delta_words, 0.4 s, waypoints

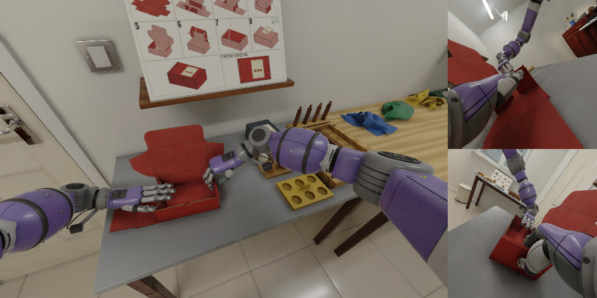R -29 485 355, -26 96 -10, -94 -28 -17, 3, tips 14 40 122, 22 58 125, 6 59 125, -10 43 55. L -239 542 297, 52 85 12, -83 53 -16, 30, tips 56 -104 74, 27 -143 97, 5 -154 102, -17 -146 96. Base. Head -15 42. Camera 530, 0 67 74, 100 0 0

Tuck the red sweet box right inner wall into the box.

R left 4 down 16 near 2 tipaway 3 ccw 1 tipright 16 close 3t503511496i500493497m499492496r500500500 L left 1 down 12 near 1 tipnear 1 ccw 1 tipleft 2 close 3t497500501i503505505m500500500r495511510 B500500500
